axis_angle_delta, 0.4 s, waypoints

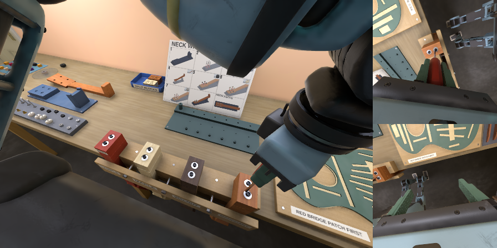R 291 -365 302, 0 0 -100, 0 -100 0, 110. L 323 -70 216, 0 1 -100, -82 57 1, 26. Base. Head 20 48. Camera 188 27 448, 63 23 -74, 34 -94 0

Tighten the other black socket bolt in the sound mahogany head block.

right position: 0.0 0.0 0.0
left position: 0.0 0.0 -0.1; rotation: 0.00 -0.02 -1.00 2.0; gripper: 0.0
base: 0.0 0.0 0.0
head: -0.1 0.0
